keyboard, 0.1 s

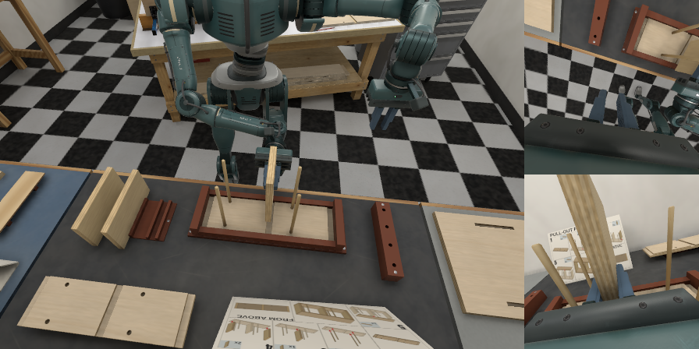R 32 630 438, -11 4 -99, -99 1 11, 18. L 318 483 536, 0 100 0, -100 0 5, 20. Base. Camera 803, 1 80 60, 100 -1 0

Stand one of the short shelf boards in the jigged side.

R> d1 f2 s6 x18
